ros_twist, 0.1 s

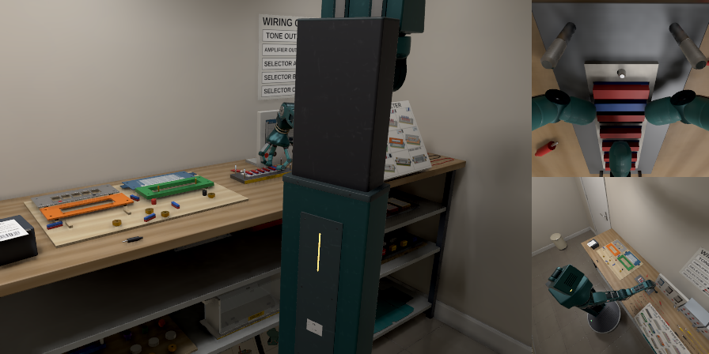R 322 533 28, -30 7 -95, -67 -72 16, 38, tips 0 -31 137, 27 15 136, -18 10 132. Base. Camera -1008 -485 503, 75 59 -29, 62 -78 2

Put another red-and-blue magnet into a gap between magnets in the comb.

twist: {linear: {x: 0.000, y: 0.000, z: 0.000}, angular: {x: 0.00, y: 0.00, z: 0.00}}
gripper: {position: 0.042}
thumb: {thumb_x: 0.000, thumb_y: 0.000, thumb_z: 0.000}
index: {index_x: 0.011, index_y: 0.000, index_z: 0.010}
middle: {middle_x: -0.010, middle_y: 0.000, middle_z: 0.000}
cmd_vel: {linear: {x: 0.000, y: 0.000}, angular: {z: 0.00}}
